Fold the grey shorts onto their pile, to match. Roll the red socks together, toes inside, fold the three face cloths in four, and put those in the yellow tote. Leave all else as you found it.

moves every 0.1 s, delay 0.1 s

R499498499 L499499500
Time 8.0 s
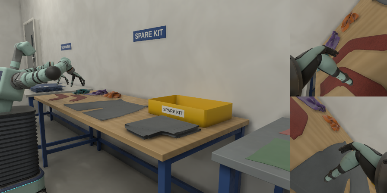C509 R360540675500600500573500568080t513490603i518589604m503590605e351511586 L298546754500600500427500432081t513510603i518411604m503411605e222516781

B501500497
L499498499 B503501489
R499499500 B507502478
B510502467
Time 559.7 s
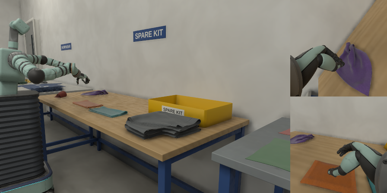C509 R372535667472576558585492552055t512506604i518573605m503574605e336514561 L337549811518598509412521457000t511462603i518464603m505460603e240488782

L494503503501502498500t503488493i500504497m499500499
L489509507502504496500t501508500i502485503m499487502
L485514511502507493500t500524502i502477503m498478503
L482519513502509491500t500525502i501477502m499482502e490506502
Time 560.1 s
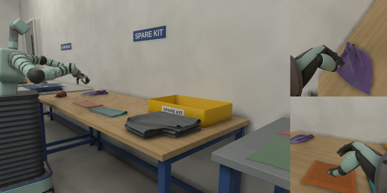C509 R372535667472576558585492552055t512506604i518573605m503574605e336514561 L335551813522597510412524460000t512461602i519460604m504457603e237490783

L483522512503509491500i500484500m499486500e505491499
L484519513504508490500t500508500i499492499e520484496
L487515511504508490500e516495495
L490514506503509491500i499499500m500499500
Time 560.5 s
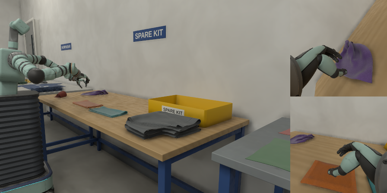C509 R372535667472576558585492551055t512505604i518573605m503574605e336514561 L329560818534594510411535471034t512484604i520437606m503437605e238487783

L493518501502507492500t501500500i499500500
L497518500501504493500t501499501i499501500m501501500
L499517499501502494500
L500517499501501495500
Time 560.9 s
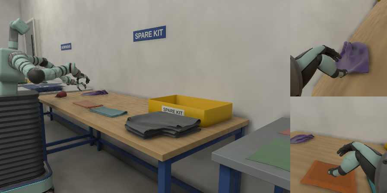C509 R372535667472576558585492551055t512505604i518573605m503574605e336514561 L327568821548587509414549484038t512486604i518436606m503435605e240495782

L500514499501501495500
L500511498501501495500
L501507499501501496500
L501503499501501497500
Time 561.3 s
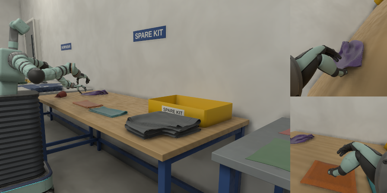C509 R372535667472576558585492551055t512506604i518573605m503574605e336514561 L327575820555583509418555486036t512485605i518436606m504436605e242504780

L503500498
L505500499
L507500500t500502500
L509499499t500502500
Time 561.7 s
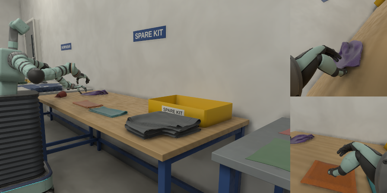C509 R372534667472576558585492551055t512505604i518573605m503574605e336514561 L328576820557582509419557487035t512484605i518436606m504436605e244507778

L510499500
L510500500t501503500
L508500500
L506499499
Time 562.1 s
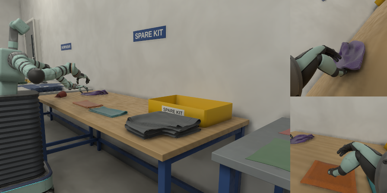C509 R372535667472576558585492551055t512505604i518573605m503574605e336514561 L333576821557582509419557487035t512484604i518436606m504436605e248509776

Lt500503500
Lt500503500
hold
hold
hold
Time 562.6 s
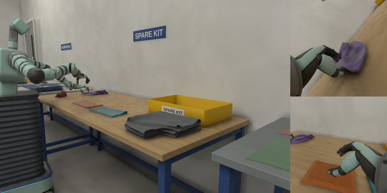C509 R372535667472576558585492551055t512505604i518573605m503574605e336514561 L335576821557582509419557487036t513485604i518436606m504436605e250510775

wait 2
L500500498t500503501
L500500496
L500500494
L500501492
L500501491
